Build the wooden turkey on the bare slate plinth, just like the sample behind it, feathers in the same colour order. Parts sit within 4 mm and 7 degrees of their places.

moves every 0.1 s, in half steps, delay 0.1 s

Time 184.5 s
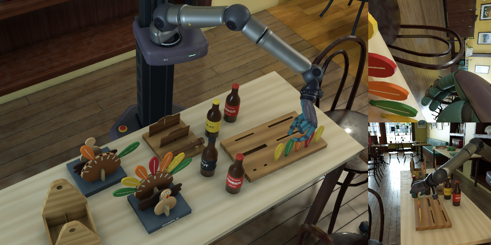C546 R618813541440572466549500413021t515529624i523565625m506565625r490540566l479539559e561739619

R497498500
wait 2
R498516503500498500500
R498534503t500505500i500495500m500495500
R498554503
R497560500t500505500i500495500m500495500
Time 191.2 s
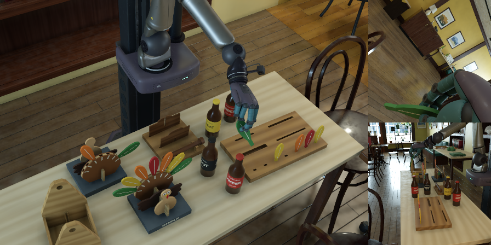C546 R554762502491587452540459418002t516538624i524555625m507555625r490543556l478542551e495688610

R340490472510496469500
R341494473511494471500
R341498473511494471500
R343502472510494472500
R343508475511494474500
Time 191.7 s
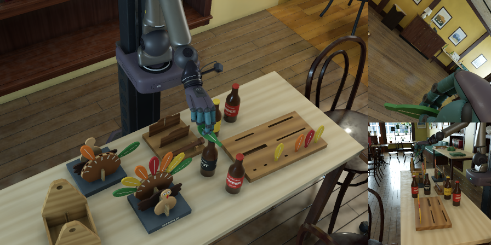C546 R524762496510590457535457417002t516538624i524555625m507555625r490543556l478542551e489687616

R344514476511494474500
R344516476510494475500
R344522476508494476500
R345524478508494476500
R345530481510494478500
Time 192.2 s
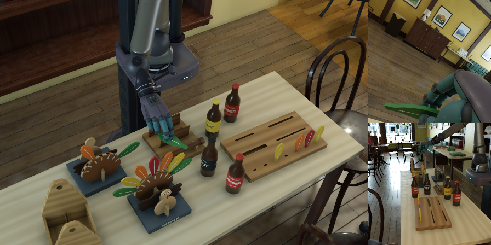C546 R494765491527590464531457415002t516538624i524555625m507555625r490543556l478542551e487688606

R347532479511494479500
R348538481514492482500
R349542482516490485500i498493497m499495498
R351546484520488490500
R354550484523486493500
